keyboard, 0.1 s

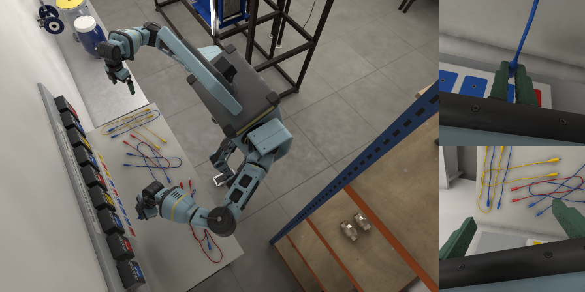R -471 985 854, -3 100 -5, 83 0 -56, 110. L -361 1204 287, -43 87 -24, 52 1 -86, 11. Base. Camera 2128, -1 88 47, 100 1 0

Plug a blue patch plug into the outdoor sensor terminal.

L> a2 r2 s1 x11
